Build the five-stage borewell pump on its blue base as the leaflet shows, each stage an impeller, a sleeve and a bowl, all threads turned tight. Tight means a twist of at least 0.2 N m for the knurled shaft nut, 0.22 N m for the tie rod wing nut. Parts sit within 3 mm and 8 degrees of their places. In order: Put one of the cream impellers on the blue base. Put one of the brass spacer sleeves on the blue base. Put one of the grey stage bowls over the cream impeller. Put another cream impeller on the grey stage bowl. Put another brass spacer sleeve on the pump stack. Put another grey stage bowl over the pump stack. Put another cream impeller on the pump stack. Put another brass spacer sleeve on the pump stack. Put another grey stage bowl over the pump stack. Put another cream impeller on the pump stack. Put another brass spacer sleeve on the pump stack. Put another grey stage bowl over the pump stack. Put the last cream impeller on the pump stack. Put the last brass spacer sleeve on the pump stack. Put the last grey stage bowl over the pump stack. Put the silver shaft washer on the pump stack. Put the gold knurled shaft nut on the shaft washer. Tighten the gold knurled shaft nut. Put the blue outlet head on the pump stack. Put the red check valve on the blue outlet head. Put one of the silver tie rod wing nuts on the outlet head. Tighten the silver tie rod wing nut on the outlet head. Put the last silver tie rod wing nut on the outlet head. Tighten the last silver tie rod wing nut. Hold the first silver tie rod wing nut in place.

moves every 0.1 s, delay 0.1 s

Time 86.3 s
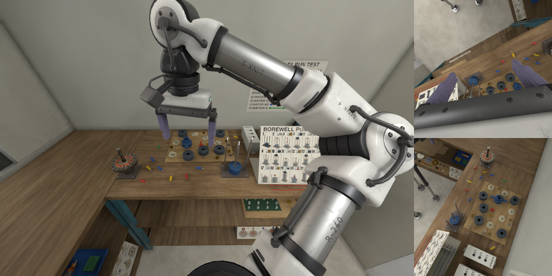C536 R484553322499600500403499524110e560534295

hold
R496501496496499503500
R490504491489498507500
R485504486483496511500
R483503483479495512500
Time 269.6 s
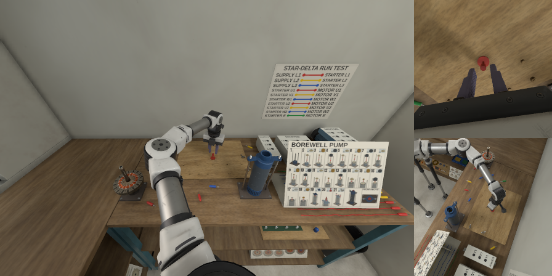C536 R506642404500600500594500466028e460572327

R500513499
hold
hold
R500500500
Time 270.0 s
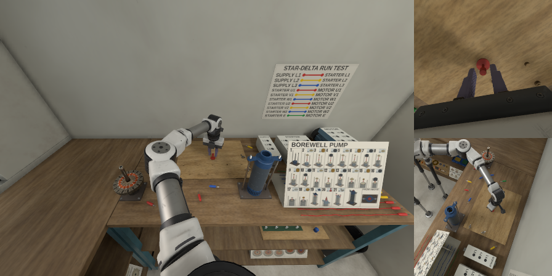C536 R506645404500600500594500466028e459574327

R500500500500500500472
hold
hold
hold
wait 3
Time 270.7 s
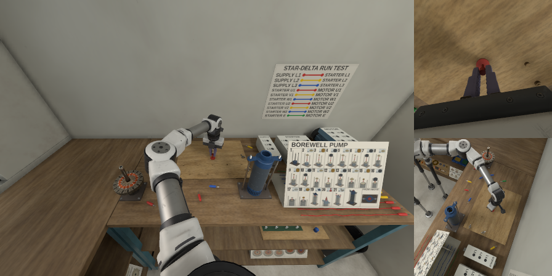C536 R506645404500600500594500466012e459574327

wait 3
R501488498
R503475495
R509461486500499500500
R515455476500498500500
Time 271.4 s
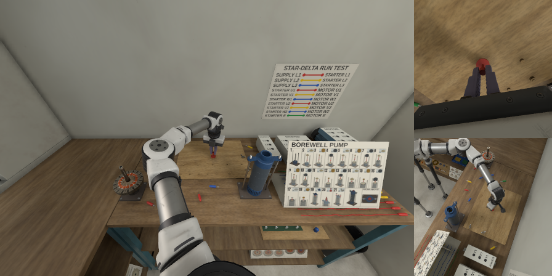C536 R507637402500600500594500466012e458569326

R519453469500496500500
R522454467500494500500
R523456467499493500500
R525457466499492500500
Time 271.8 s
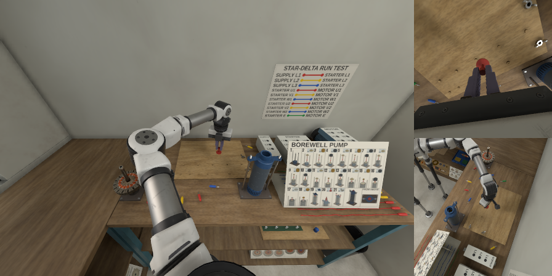C536 R514621391500600501596500472012e455559322

R526458466499492500500
R528459466499492500500
R529460466499492500500e505484496
R530460466500492500500e506490499
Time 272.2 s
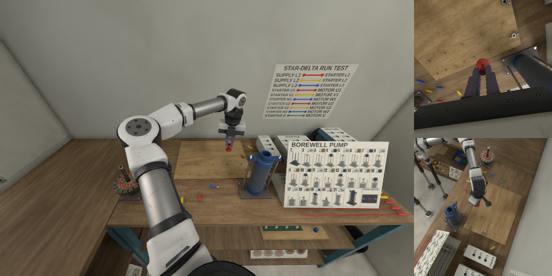C536 R525604377500600500599500483012e455548318

R531461467500492499500e510487500
R533461467500492499500e514482500
R535463467499493500500e517489504
R536466467499494500500e521491506
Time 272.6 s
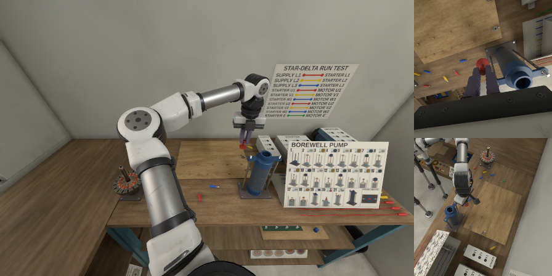C536 R537588364500600501600500494012e459543318

R537474469499495500500e523489505
R537483471500496500500
R528499479
R516512489
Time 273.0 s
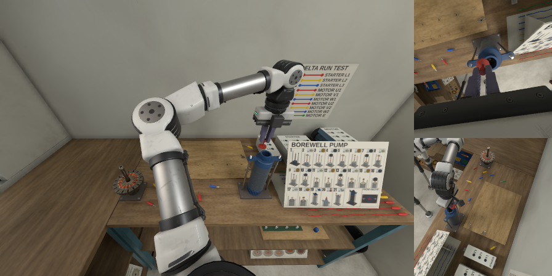C536 R552578351500600500600500501012e467538320

R506513497
hold
hold
hold
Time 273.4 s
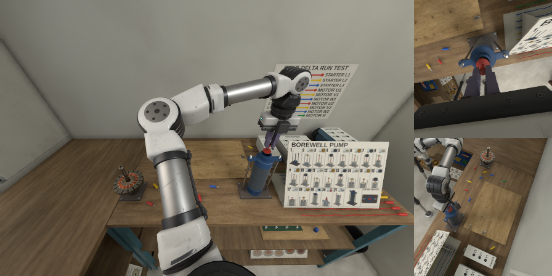C536 R554582350500600500600500501012e470538321

hold
R500505500
R500510499
R500514499
R500515499
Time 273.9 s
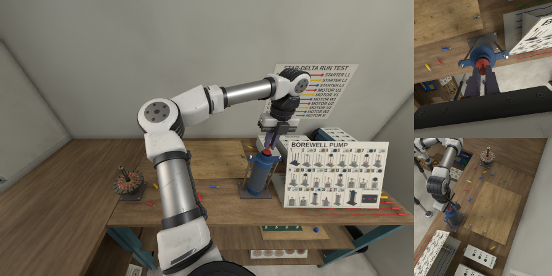C536 R554584349500600500600500501012e469539321

R500515500
R500513500
R500508500
hold
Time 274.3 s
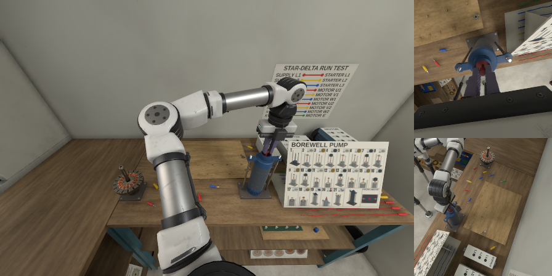C536 R554589349500600500600500501012e468541322

hold
R500501500500500500512
hold
hold
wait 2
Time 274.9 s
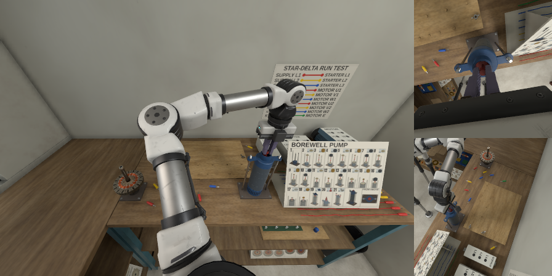C536 R554590349500600500600500501012e468541322

hold
R500494500
R500483501
R501476505
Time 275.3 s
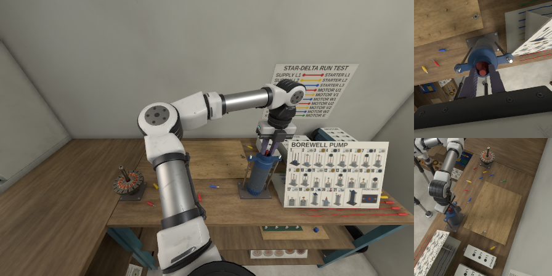C536 R554590349500600500600500501024e468541322

R504475511
R505489520
R505511528
R504532531500500500505
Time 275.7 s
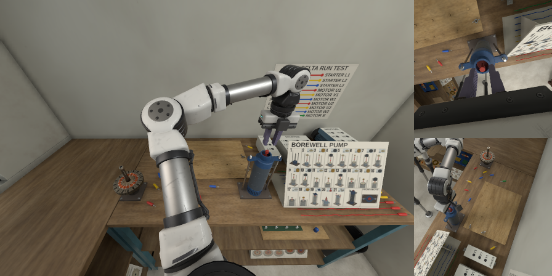C536 R555581354500600500600500501024e472538322

R503543530
R501547527500499500522
R498550524
R497551522501499500522
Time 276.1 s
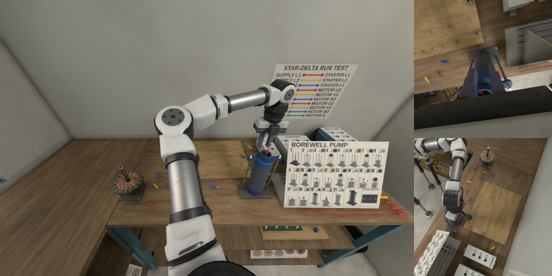C536 R557596365500600499600500501027e475547326

R495551520
R495551518
R494552516
R494553515
